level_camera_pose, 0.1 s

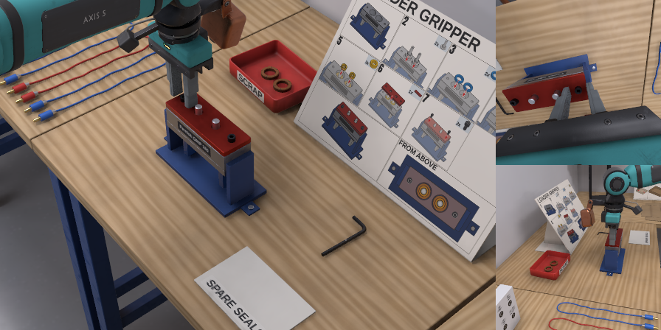R -108 820 1010, 0 100 0, -64 0 77, 30. Camera 956, 0 70 72, 100 0 0
R473705503500600500436500577030

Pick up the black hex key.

R473703503500600500436500577030
